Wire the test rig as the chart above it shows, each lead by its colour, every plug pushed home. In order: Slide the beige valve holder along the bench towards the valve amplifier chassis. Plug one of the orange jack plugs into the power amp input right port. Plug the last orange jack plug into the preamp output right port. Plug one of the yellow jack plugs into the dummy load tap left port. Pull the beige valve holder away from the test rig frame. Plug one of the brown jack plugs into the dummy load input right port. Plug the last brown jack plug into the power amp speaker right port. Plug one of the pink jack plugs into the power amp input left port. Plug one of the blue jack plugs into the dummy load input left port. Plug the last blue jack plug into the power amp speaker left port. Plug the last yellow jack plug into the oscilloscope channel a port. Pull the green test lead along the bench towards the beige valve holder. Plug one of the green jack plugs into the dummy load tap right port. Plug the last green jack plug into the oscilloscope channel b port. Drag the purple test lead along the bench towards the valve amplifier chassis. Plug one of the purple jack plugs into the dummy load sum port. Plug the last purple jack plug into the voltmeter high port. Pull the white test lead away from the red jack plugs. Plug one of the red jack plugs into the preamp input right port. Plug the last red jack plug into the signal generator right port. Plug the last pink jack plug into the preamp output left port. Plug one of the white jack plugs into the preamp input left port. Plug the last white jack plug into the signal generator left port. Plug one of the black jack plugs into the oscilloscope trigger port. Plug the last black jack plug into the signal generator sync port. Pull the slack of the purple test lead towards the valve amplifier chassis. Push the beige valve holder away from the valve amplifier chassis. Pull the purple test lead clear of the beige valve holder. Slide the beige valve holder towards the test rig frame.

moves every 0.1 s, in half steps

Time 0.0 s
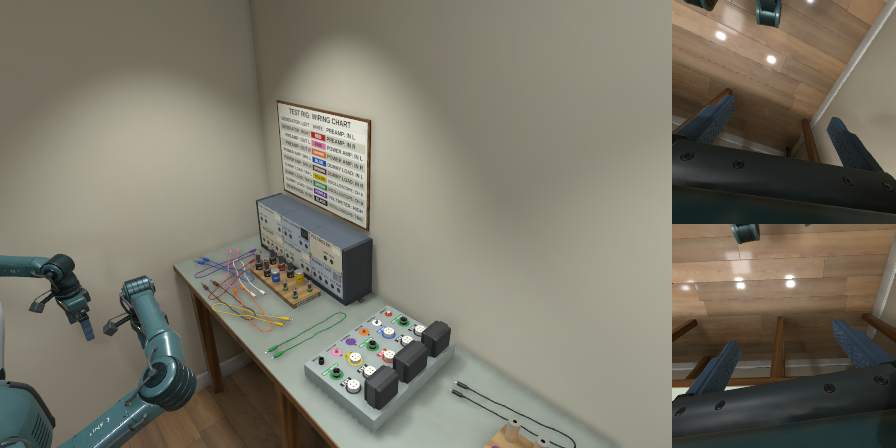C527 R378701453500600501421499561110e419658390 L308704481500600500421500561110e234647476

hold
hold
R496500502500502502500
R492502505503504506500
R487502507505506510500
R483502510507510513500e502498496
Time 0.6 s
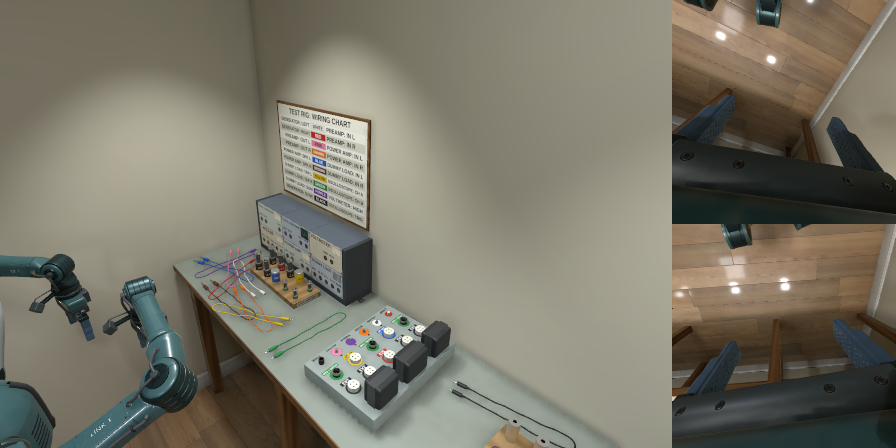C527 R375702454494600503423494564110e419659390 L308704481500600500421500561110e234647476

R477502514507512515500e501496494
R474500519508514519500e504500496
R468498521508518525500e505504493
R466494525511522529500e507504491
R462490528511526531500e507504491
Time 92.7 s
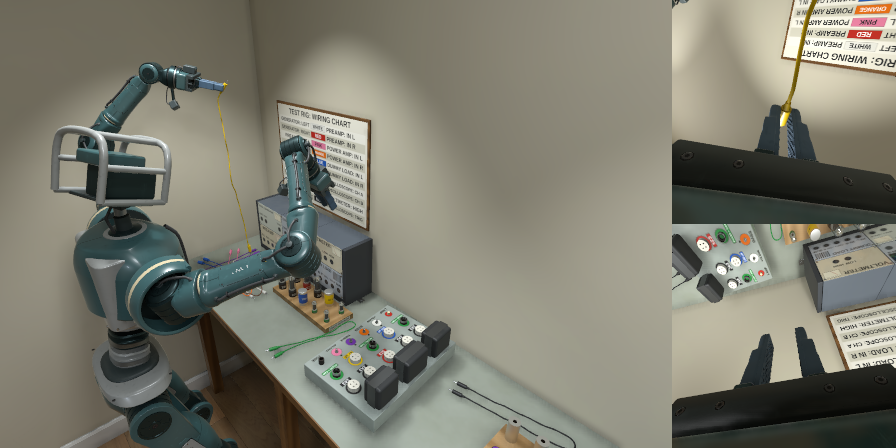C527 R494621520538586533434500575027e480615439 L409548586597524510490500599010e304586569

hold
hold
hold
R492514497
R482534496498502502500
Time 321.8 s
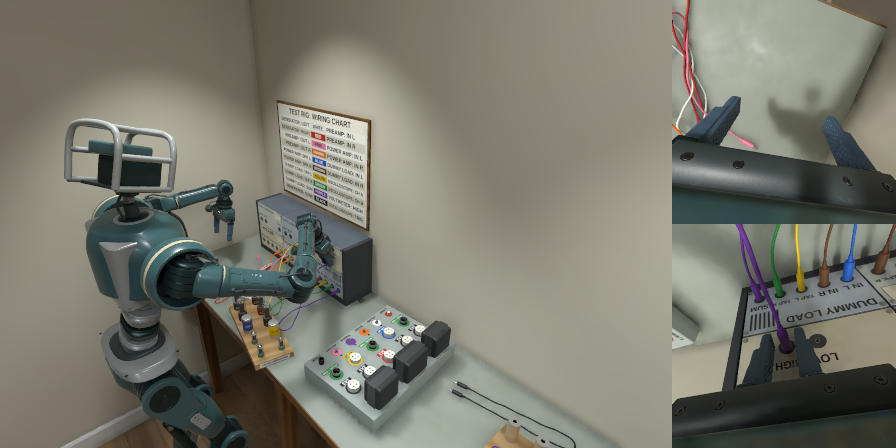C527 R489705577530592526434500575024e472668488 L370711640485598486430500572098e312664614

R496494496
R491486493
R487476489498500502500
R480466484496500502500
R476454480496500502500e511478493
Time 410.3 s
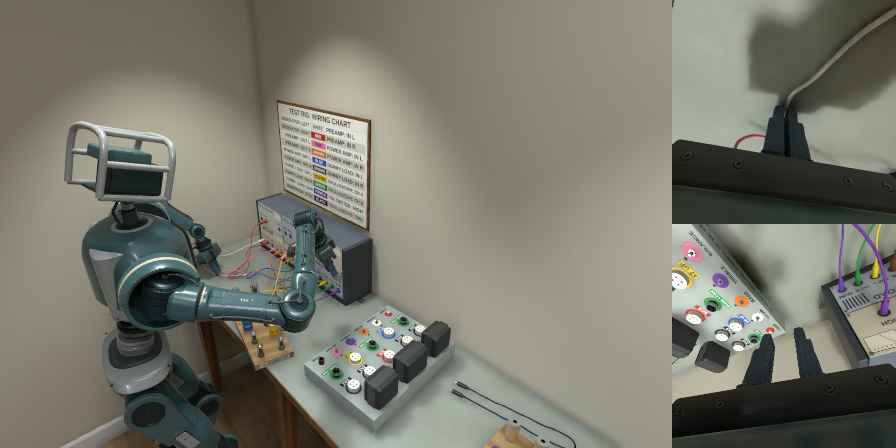C527 R494684528533593517453500588024e475661449 L367747617532594489530501595002e301641604

hold
hold
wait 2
L495504511
L485500513
L469494517
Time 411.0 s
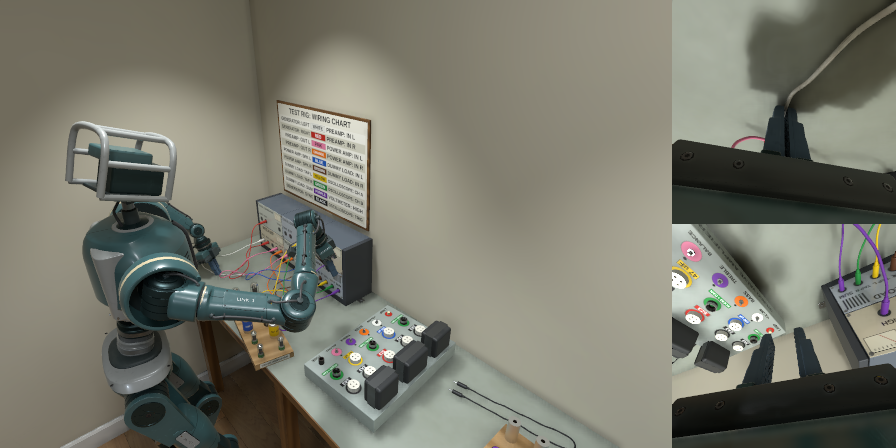C527 R495684529533593517453500588024e475661449 L365747619533594490530500595002e300640604

L459486518500498500500
L455484516500496502500
L451490515500492504500
L447496515501488506500
L445500513503486506500
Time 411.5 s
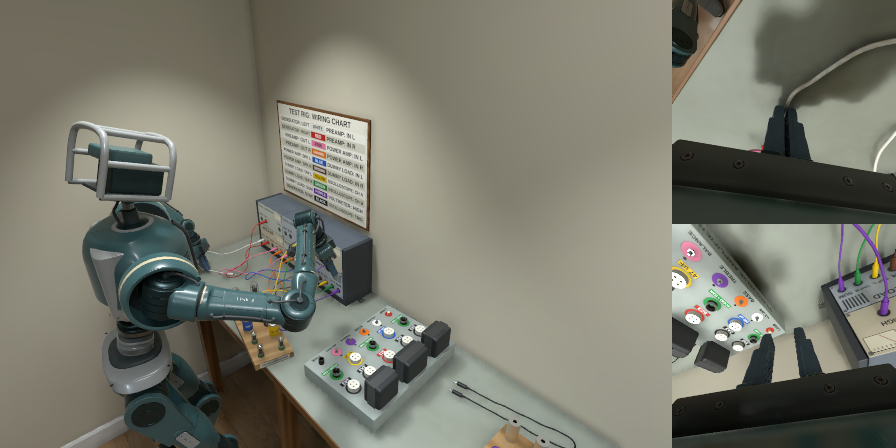C527 R494684529533593517453500588024e475661449 L351744624530595493523500597002e297633601

L447500513503486506500
L447502511501486508500
L447502511501486508500
L453502510501486506500
L465500509500488504500
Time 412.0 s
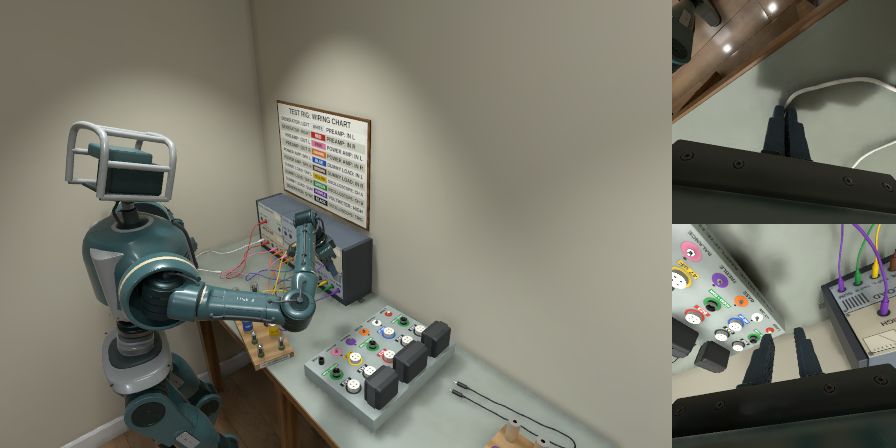C527 R494684529533593517453500588024e475661449 L338745626525597497510500600002e295628599

L476500506500492504500
hold
hold
L500500500
hold
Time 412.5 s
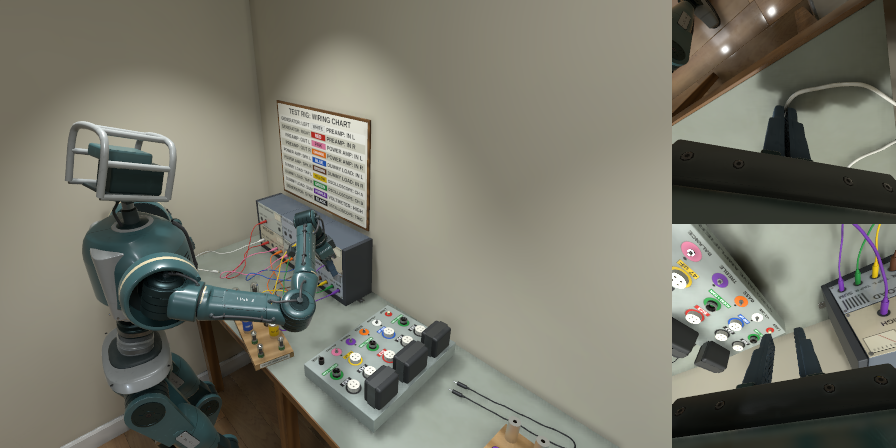C527 R494684529533593517453500588024e475661449 L335745627524597498507500600002e295627598

L500500500500500500526
hold
hold
hold
hold
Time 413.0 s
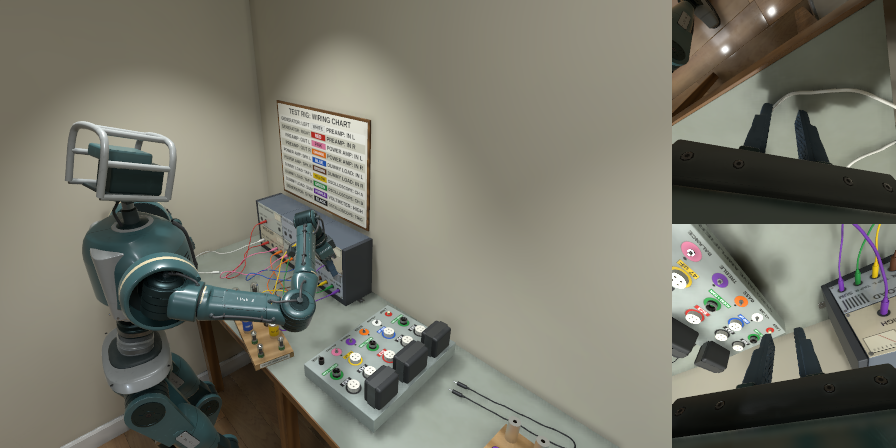C527 R494684529533593517453500588024e475661449 L335745627524597498507500600028e295627598

hold
hold
L500492500
L500480500
L504466500
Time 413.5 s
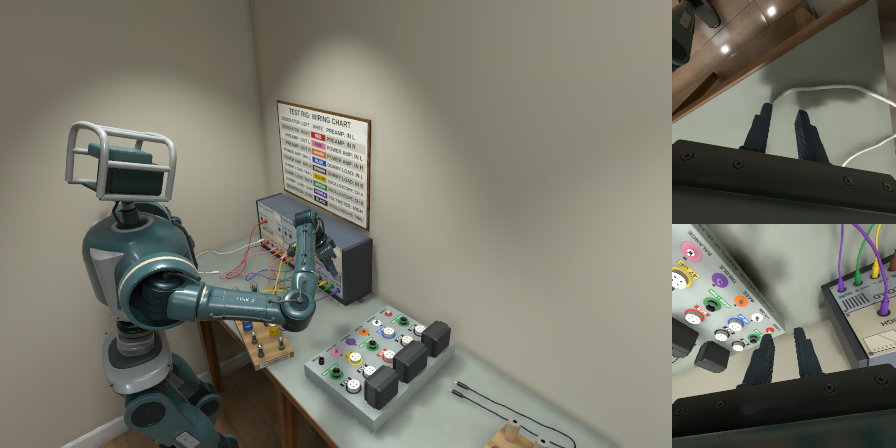C527 R494684529533593517453500588024e475661449 L335742627524597498507500600028e295626598

L510460497500502498500
L524464496499506494500
L540472494499508492500
L558484493499512490500
L570494492499514488500
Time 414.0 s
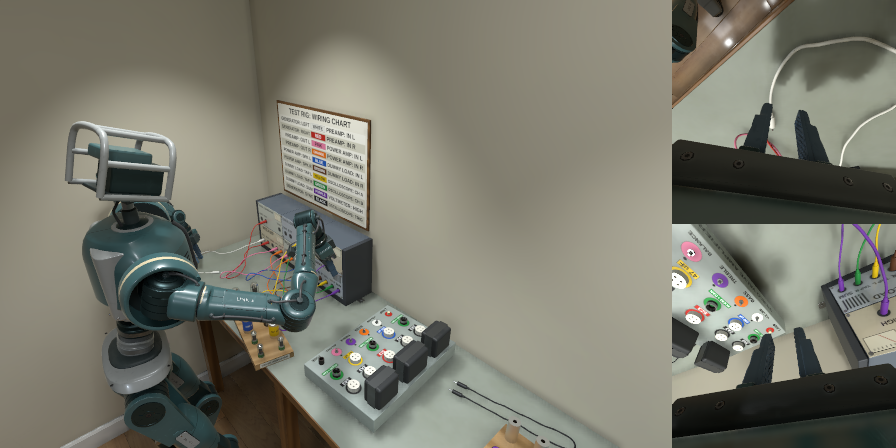C527 R494684529533593517453500588024e475661449 L346734626530595496515500599028e293623596

L569498490497514486500
L563498490497512488500
L550496493499508490500
L532498495499506494500
L516498499
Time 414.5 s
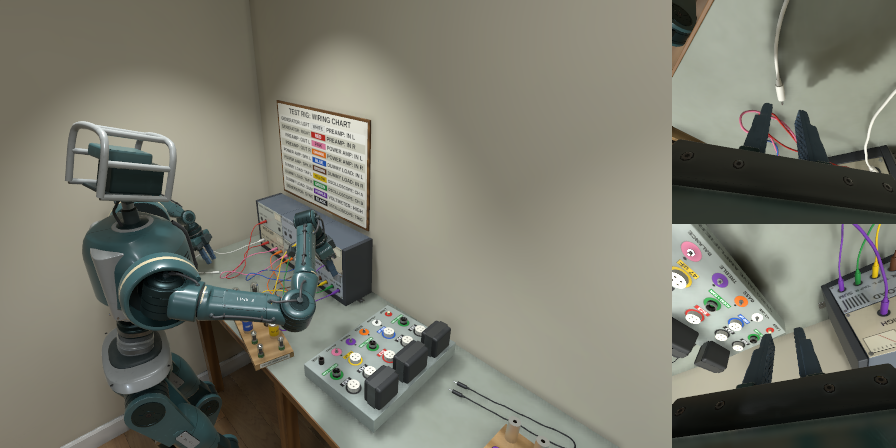C527 R494684529533593517453500588024e475661449 L359734624537592491524500597028e295628598

hold
hold
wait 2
L502514496498500498500
L505528491
L509540489
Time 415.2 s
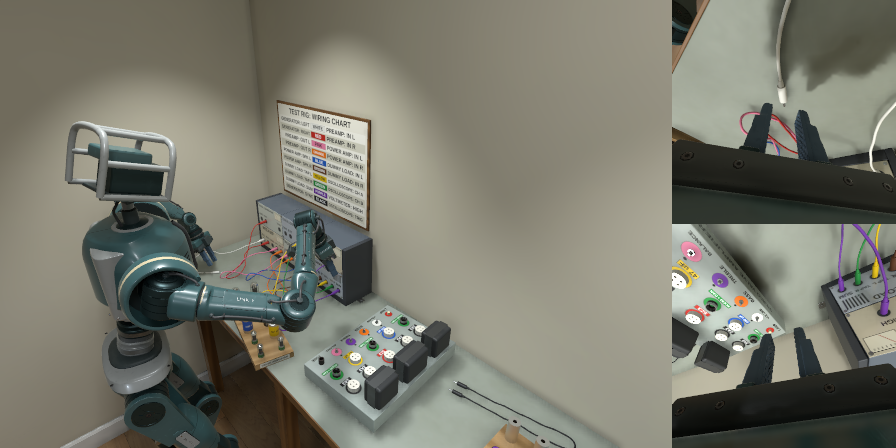C527 R494684529533593517453500588024e475661449 L360737623538592490523500597028e296631600

L509546489
L507542493
L504534498500498500500
L500524500
L500516500
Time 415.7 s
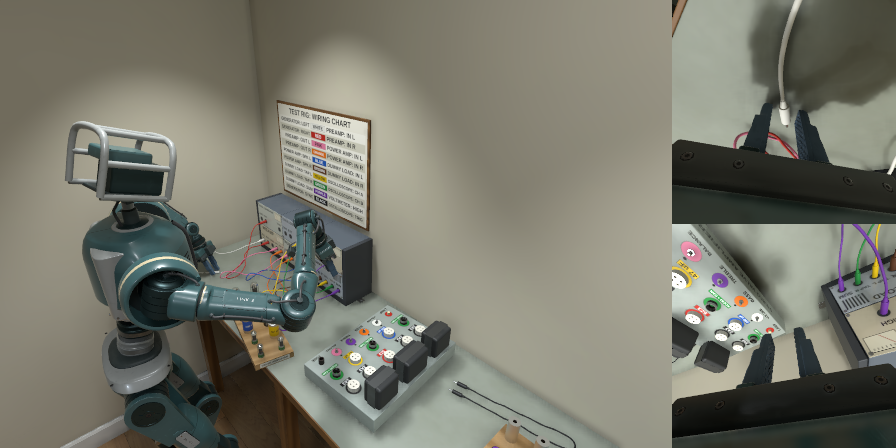C527 R494684529533593517453500588024e475661449 L362747621538592490523501597028e299637602

L500508500
L500506500500500500472
hold
L500506504502500500500
hold
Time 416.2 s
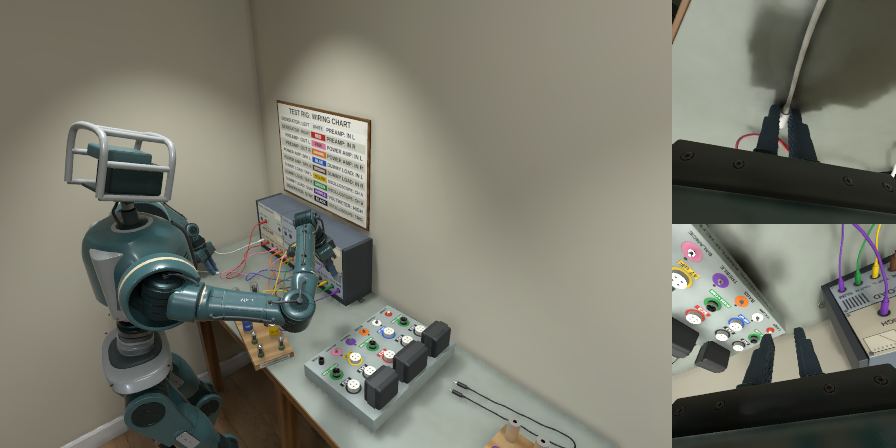C527 R494684529533593517453500588024e475661449 L362747620538592490523501597011e299638603

hold
hold
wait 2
L498492504502498500500
L499474506502494500500
L499446508500488500500
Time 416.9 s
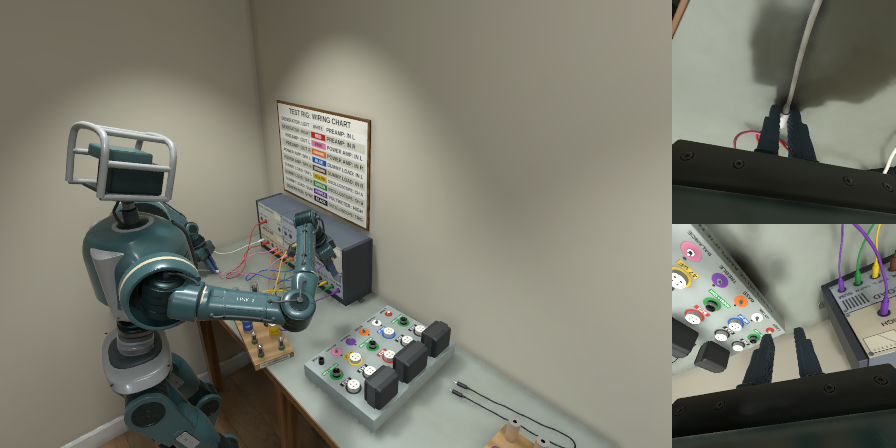C527 R494684529533593517453501588024e475661449 L361745621539592492521500598011e298636602

L501428512500484500500
L506424524500478500500
L511430535500472500500
L514436543498468498500
L517440549498466498500
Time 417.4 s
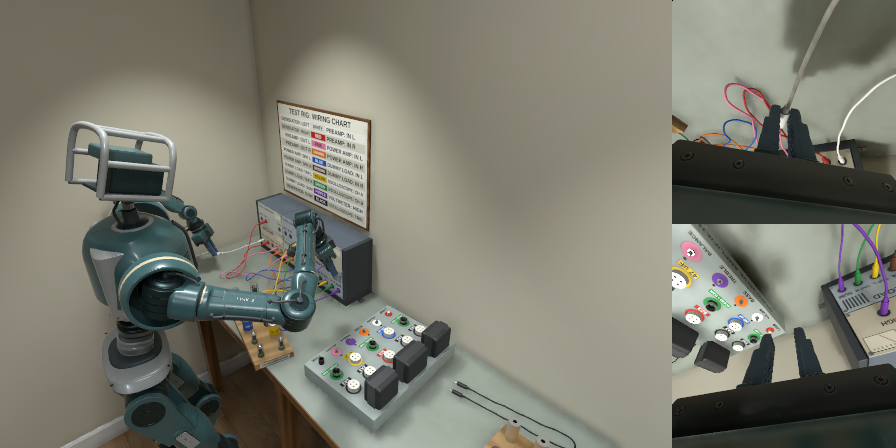C527 R494684529533593517453500588024e475661449 L363726629539592501498500600011e295624597

L519442552500464500500
L519444550500466500500
L519442550500466500500
L523444550500464500500
L535448551500466500500
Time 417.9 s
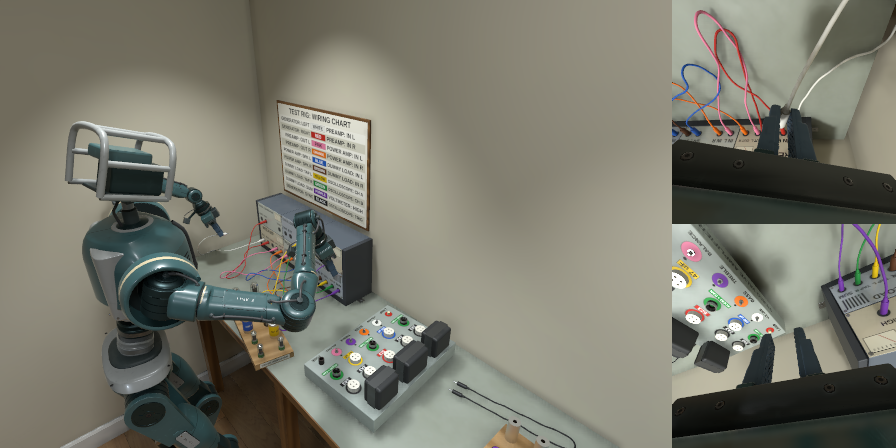C527 R494684529533593517453500588024e475661449 L369710644536592513464500593011e296621597

L549454550500468500500
L567460550500470500500
L577466551498472500500
L573476550498474500500
L562488544500476500500
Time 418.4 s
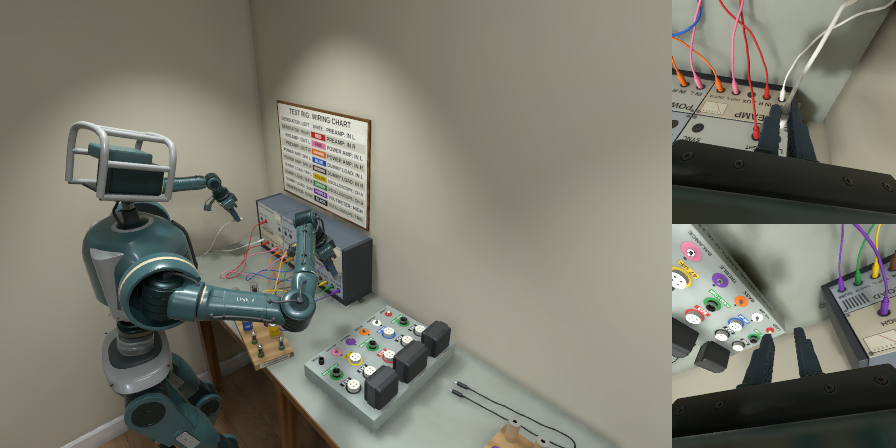C527 R494684529533593517453500588024e475661449 L386700658531593522441501581011e305645606

L549506536500484500500
L539522527500492500500
L528534520
L522536516
L515530511
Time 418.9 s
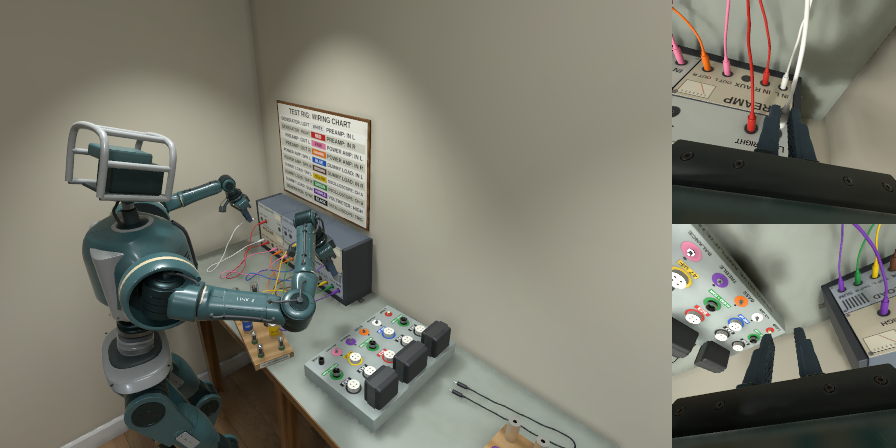C527 R494684529533593517453500588024e475661449 L397705665529593524434501575011e319662609

L509518507
L504508504
hold
L500500500
hold
hold
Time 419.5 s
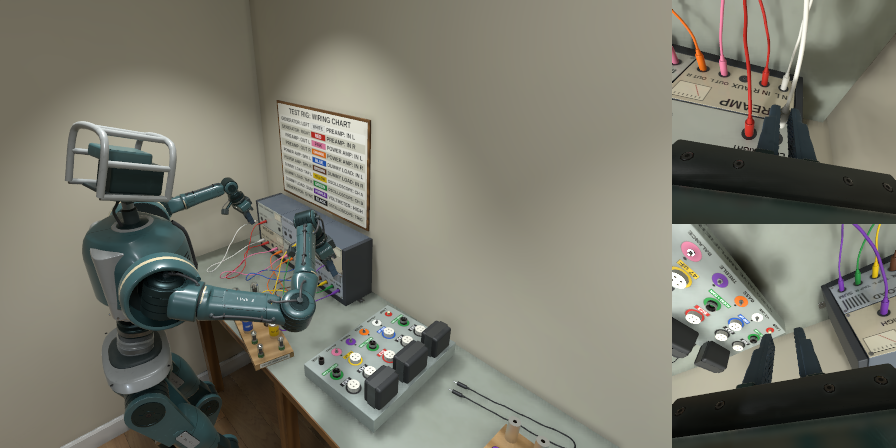C527 R494684529533593517453500588024e475661449 L398708666529593524435501576011e321664609

L502498504498500502500
L507498507498502504500
L513498509499502506500
L515496511497502506500
L515496513
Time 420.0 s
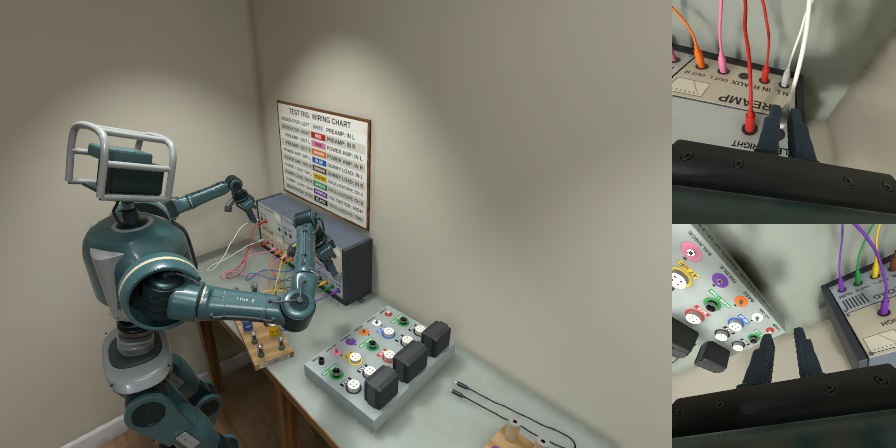C527 R494684529533593517453500588024e475661449 L401707669525594522436500577011e328665610

L515500513
L513500511
L513500511
hold
hold
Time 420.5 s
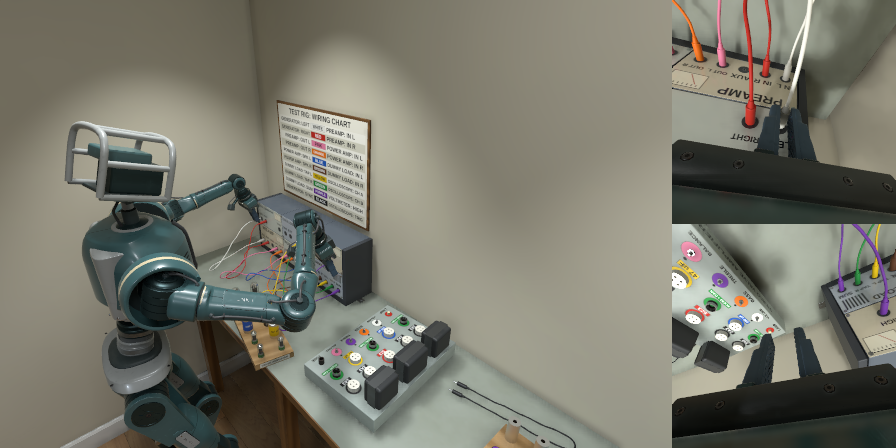C527 R494684529533593517453500588024e475661449 L403706671525594522436499577011e332666610

L504504502
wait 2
L507502505
L511502507
L515502511
L519502514
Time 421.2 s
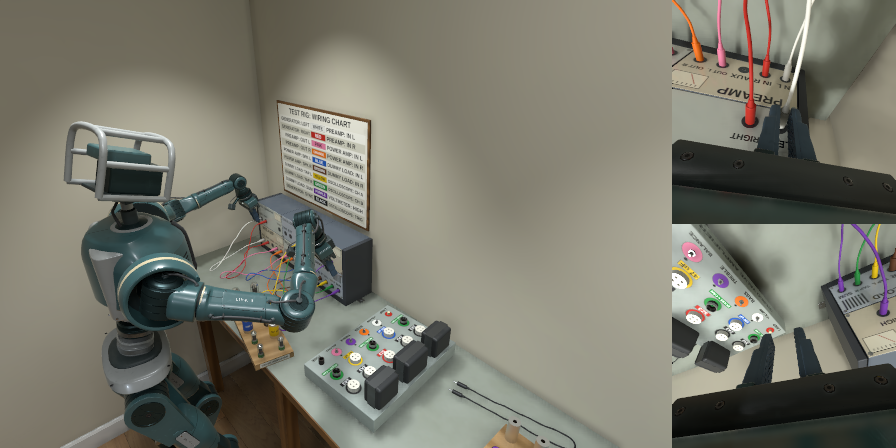C527 R494684529533593517453500588024e475661449 L403706671523595521436499577011e334666610

L517500514
hold
hold
L519500514
L522500516
L522500516
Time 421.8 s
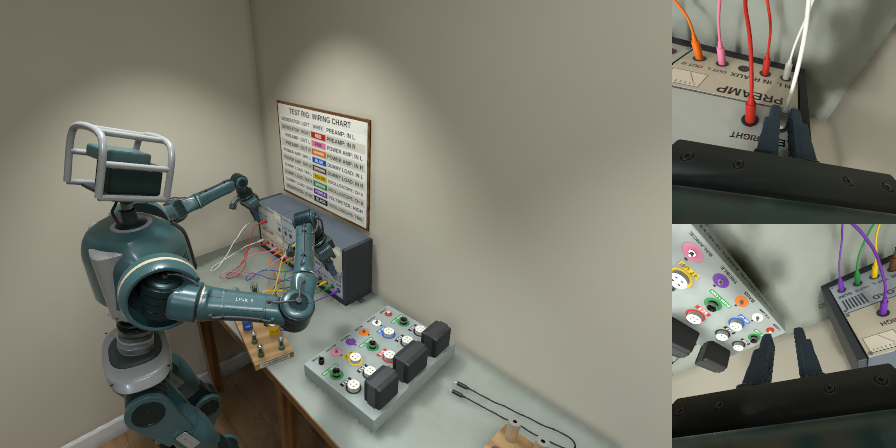C527 R494683529533593517453500588024e475661449 L404706672523595520436499577011e337666611

hold
hold
hold
hold
L519500514
L522500516
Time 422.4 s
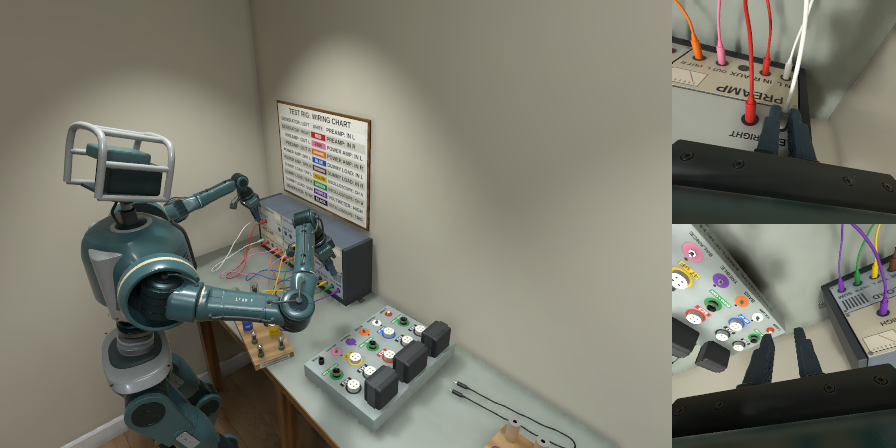C527 R494683528533593517453500588024e475661449 L404706672522595520436499577011e338666611

hold
L522500518
hold
L522498516
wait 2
L511498507
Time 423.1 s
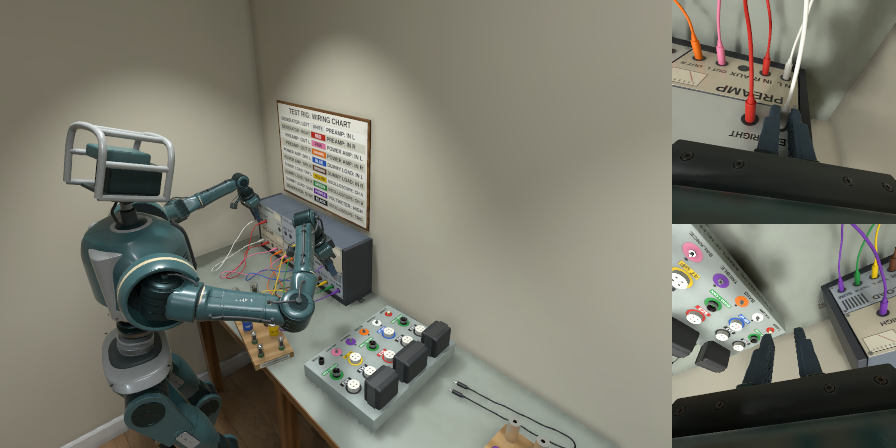C527 R494683528533593517453500588024e475661449 L405707672522596519436499577011e339666611

L500496498
L500496496
L500496498502500496514
L502496498
hold
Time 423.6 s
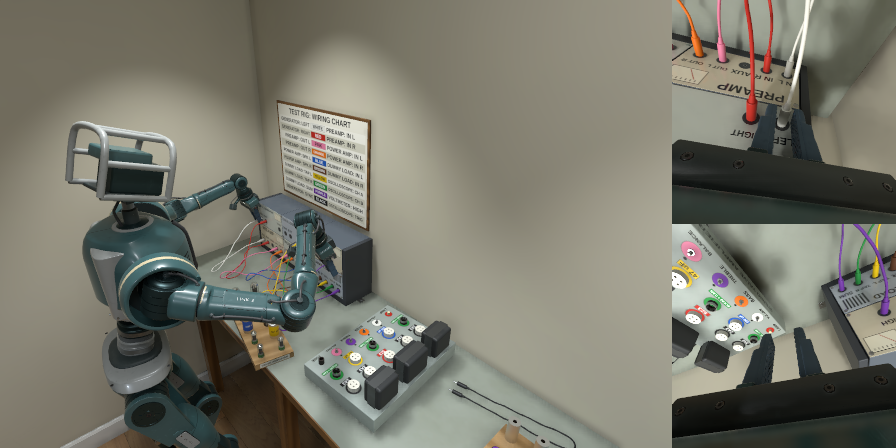C527 R495684529533593517453500588024e475661449 L405706672525594522436499577023e335666611

hold
L498500500
L496494496
L491486493498500502500
L485476489498500504500
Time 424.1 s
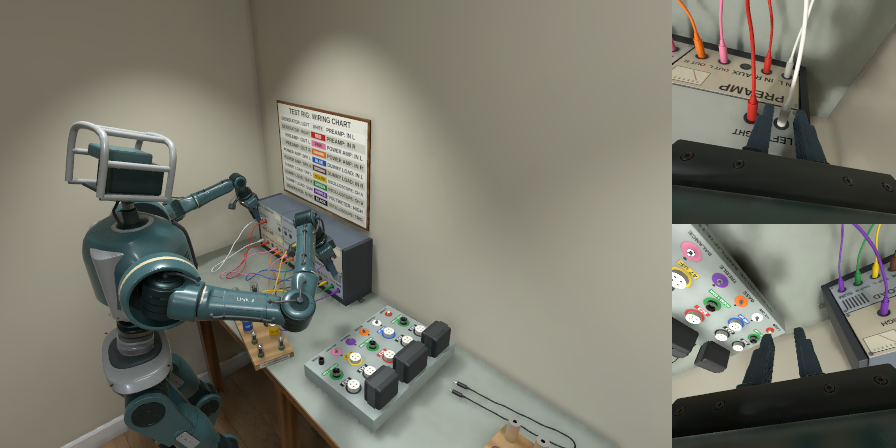C527 R494684529533593517453500588024e475661449 L403705671525595521436500577025e334666611

L481464486498500504500
L474456480496500504500
L472448477
L472442475e462470502
L472442475
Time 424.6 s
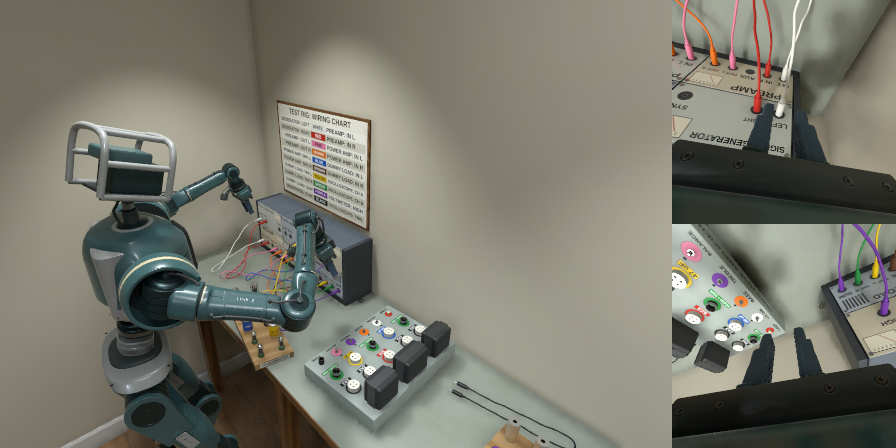C527 R494684529533593517453500588024e475661449 L397692665522595520436499577025e326660611

L478454480
L487472487
L493486495
hold
hold
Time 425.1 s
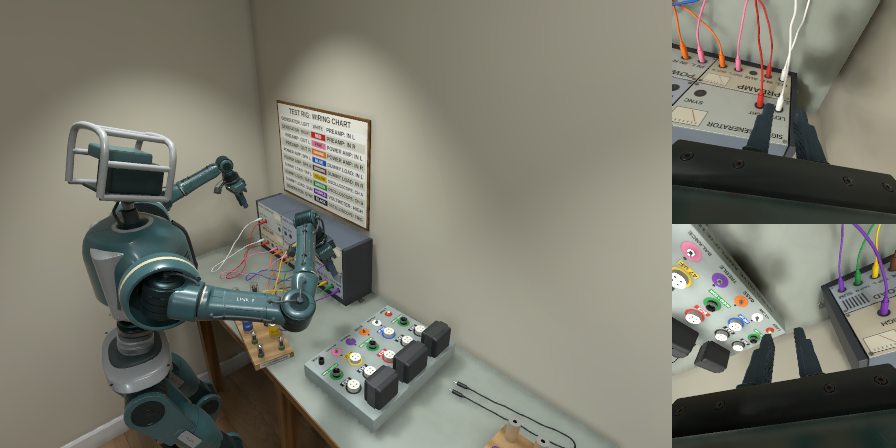C527 R494684529533593517453500588024e475661449 L393685662522596520436499577025e322656611

hold
B499498500
B496491498
B493483497
B491477496
B490476496
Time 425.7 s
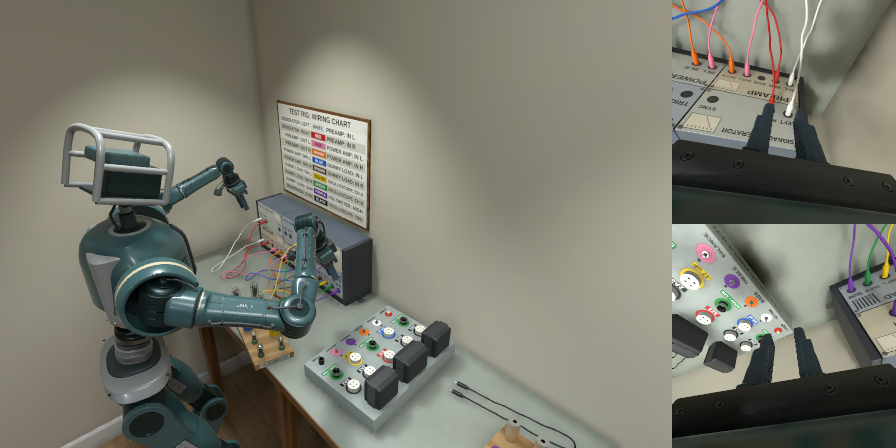C527 R496684521533593517453501588024e476661442 L395685655522596519436499577025e324656604

B492481497
B495489498
B499495499
B500492498
B499484497
